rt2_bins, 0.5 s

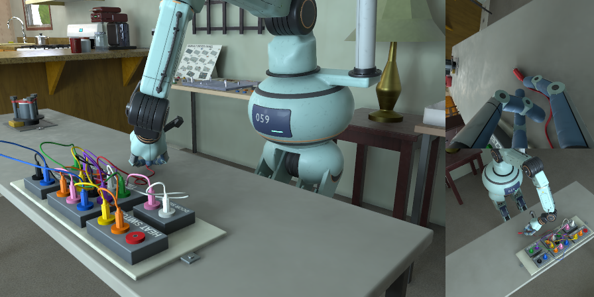R 412 -129 745, -39 -66 -64, 33 55 -76, 24, tips 0 28 102, 14 8 146, -13 8 147. Base. Camera 977 730 1068, -67 -68 -28, -71 70 -1

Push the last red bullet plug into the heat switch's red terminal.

0 121 117 115 128 128 129 213 128 128 128 128 128 128 128 128 128 128 128 128
